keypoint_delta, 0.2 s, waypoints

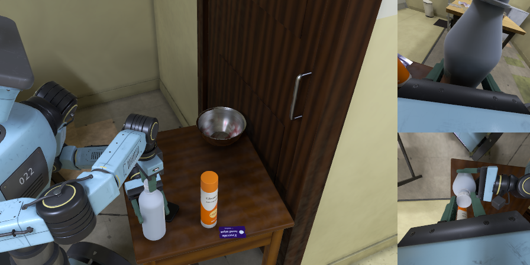R -149 885 764, 0 100 1, -57 -1 82, 32. L -145 1024 755, 37 35 -86, -92 -1 -39, 72. Camera 1818, 0 67 74, 100 1 0

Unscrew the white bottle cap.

R502486499482500528518500476 L500500501506499503494498497
